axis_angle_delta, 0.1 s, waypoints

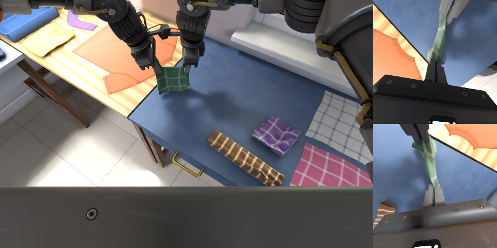R 611 -3 915, 12 9 -99, 99 5 13, 3. L 607 100 915, 13 -29 -95, -99 -5 -12, 2. Base. Head 0 62. Camera 115 1 1410, 47 0 -88, 0 -100 0

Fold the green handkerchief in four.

right position: 0.1 0.0 -0.3; rotation: 0.00 -0.58 -0.81 2.7; gripper: 0.0
left position: 0.4 -0.1 -0.3; rotation: 0.10 -0.53 -0.84 2.7; gripper: 0.0
base: 0.0 0.0 0.0
head: -0.2 0.0
